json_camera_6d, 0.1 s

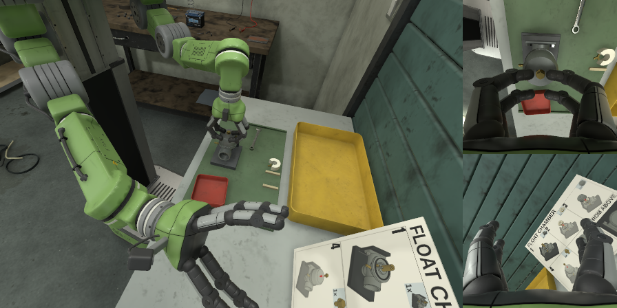R 36 146 279, 90 28 -34, -23 96 18, 126, tips 18 -74 147, 18 74 147, -18 74 147, -18 -74 147. L -14 -52 703, -6 68 73, 97 22 -12, 16, tips 18 16 130, 18 -16 130, -18 -15 130, -18 15 130. Base. Camera 591, 7 -69 -72
{"right": {"position": [0.036, 0.146, 0.279], "rotation": [-0.375, 0.081, -0.924, -0.233, 0.956, 0.178], "gripper": 0.126, "thumb": [0.018, -0.074, 0.147], "index": [0.018, 0.074, 0.147], "middle": [-0.018, 0.074, 0.147], "ring": [-0.018, -0.074, 0.147]}, "left": {"position": [-0.014, -0.052, 0.703], "rotation": [0.238, -0.696, 0.678, 0.969, 0.216, -0.118], "gripper": 0.016, "thumb": [0.018, 0.016, 0.130], "index": [0.018, -0.016, 0.130], "middle": [-0.018, -0.015, 0.130], "ring": [-0.018, 0.015, 0.130]}, "base": [0.000, 0.000, 0.000]}

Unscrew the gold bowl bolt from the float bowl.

{"right": {"position": [0.037, 0.145, 0.278], "rotation": [-0.375, 0.081, -0.923, -0.233, 0.956, 0.178], "gripper": 0.126, "thumb": [0.018, -0.074, 0.147], "index": [0.018, 0.074, 0.147], "middle": [-0.018, 0.074, 0.147], "ring": [-0.018, -0.074, 0.147]}, "left": {"position": [-0.021, -0.055, 0.705], "rotation": [0.690, -0.495, 0.528, 0.721, 0.534, -0.442], "gripper": 0.016, "thumb": [0.018, 0.016, 0.130], "index": [0.018, -0.016, 0.131], "middle": [-0.018, -0.015, 0.130], "ring": [-0.018, 0.015, 0.130]}, "base": [0.000, 0.000, 0.000]}
